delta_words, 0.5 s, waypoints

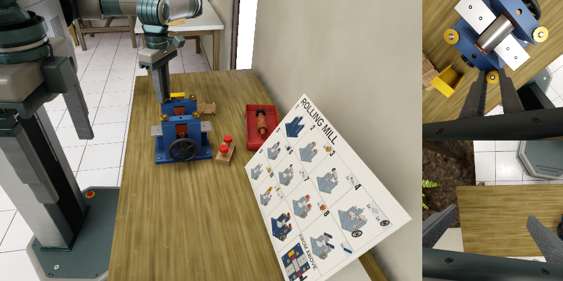R -220 286 316, 0 100 0, 2 0 100, 128. L -154 442 789, 0 100 0, -45 0 -90, 22. Base. Camera 1424, 0 62 79, 100 0 0

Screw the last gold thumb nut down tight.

R right 0 L down 1 cw 61 close 6 B500500500
